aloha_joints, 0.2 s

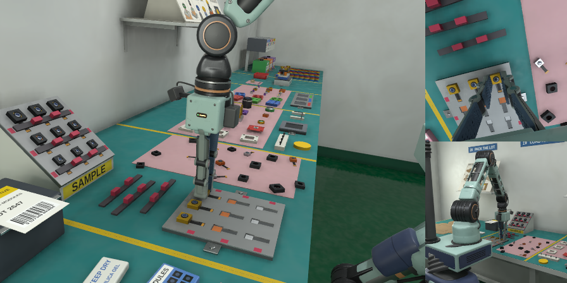R joints -20 39 -1 101 1 39 17, 509 163 29, 1 1 -100, 1 -100 -1, 20. Torso joints 308. Base. Camera 330 708 330, 28 -90 -34, -94 -32 8
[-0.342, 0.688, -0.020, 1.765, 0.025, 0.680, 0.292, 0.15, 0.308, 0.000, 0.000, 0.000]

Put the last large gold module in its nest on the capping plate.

[-0.342, 0.689, -0.020, 1.766, 0.025, 0.678, 0.292, 0.22, 0.307, 0.000, 0.000, 0.000]
